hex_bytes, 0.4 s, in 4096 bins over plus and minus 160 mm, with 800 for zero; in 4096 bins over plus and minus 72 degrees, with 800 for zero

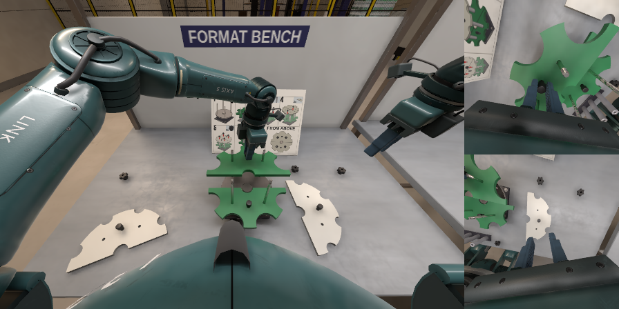R 332 238 260, -6 99 11, 91 1 42, 30. L 54 370 374, -7 100 -1, 18 0 -98, 17. Base. Head 0 45. Camera 544, 0 71 71, 100 0 0

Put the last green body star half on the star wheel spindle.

800800800800800800B918347DEA5A800800800FF4800800800800800
